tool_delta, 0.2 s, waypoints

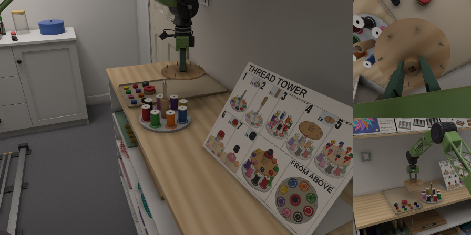R 25 402 1133, 0 100 0, 6 0 100, 35. Base. Camera 1369, 0 48 88, 100 0 0

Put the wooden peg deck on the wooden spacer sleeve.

R515456474500501501491 B500500500
